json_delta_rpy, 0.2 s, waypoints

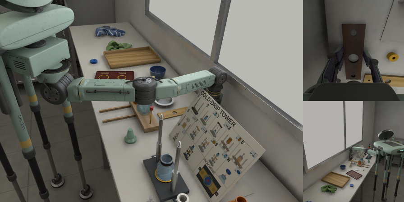R 814 383 19, 0 0 -100, -64 -77 0, 54. Base. Camera 903 -628 785, -31 76 -57, 92 40 4

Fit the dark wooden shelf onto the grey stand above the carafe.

{"arm": {"position": {"x": 0.2, "y": -0.2, "z": -0.1}, "grip": 0.38}, "base": {"forward": -0.2, "left": -0.1, "turn_left": 0.0}}
